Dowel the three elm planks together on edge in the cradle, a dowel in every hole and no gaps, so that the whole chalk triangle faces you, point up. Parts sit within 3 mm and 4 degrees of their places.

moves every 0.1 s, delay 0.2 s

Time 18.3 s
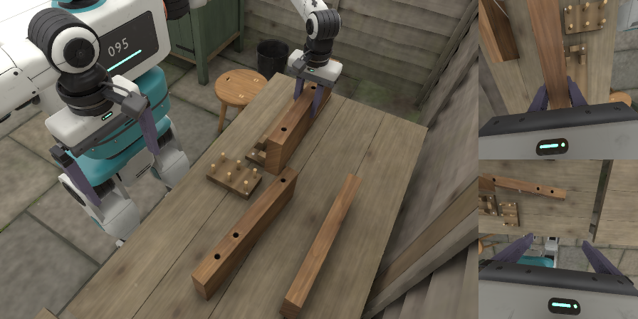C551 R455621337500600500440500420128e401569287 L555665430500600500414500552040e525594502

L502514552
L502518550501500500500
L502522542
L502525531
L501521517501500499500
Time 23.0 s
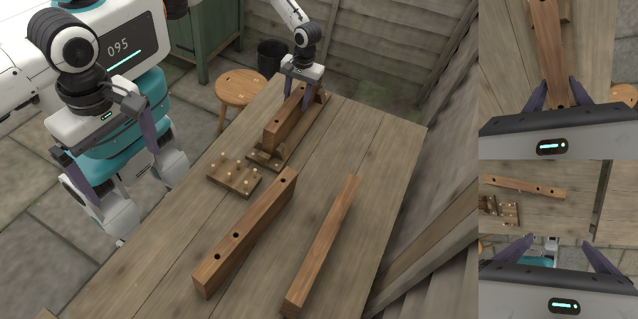C551 R455621337500600500440500420128e401569287 L556692464500600500415500553056e511597517

L500467500e493501504
L499479500e496502501
L500491500e499501500
Le500500499
hold
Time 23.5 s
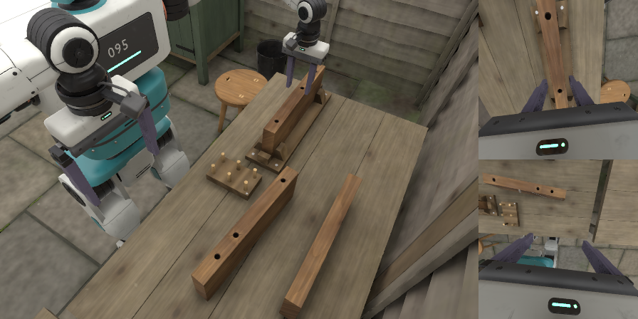C551 R455621337500600500440500420128e401569287 L556675464500600500415500553056e507596520

L500500500
B495500500
B483500500
B468500500
B459500500
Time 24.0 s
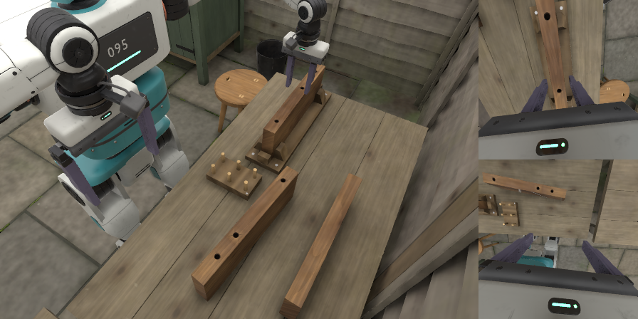C551 R453621338500600500440500420128e398569289 L554675465499600500415499553056e505596522

B459500500
B469500500
B485500500
hold
hold
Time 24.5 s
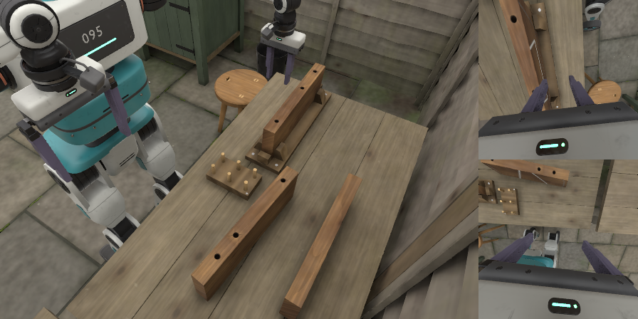C551 R438620349500600500440500420128e384569299 L539675477500600500415500553056e491596532

hold
hold
hold
hold
L497493494500496500478
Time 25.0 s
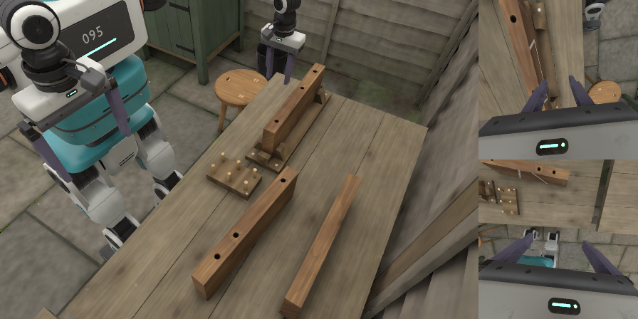C551 R439621349500600500440500420128e385569299 L540675476500600500415500553056e491596532

L494488488500492500500
L489492478500487500500
L486500470500483500500
L484506468500482500500
L485508469500482500500
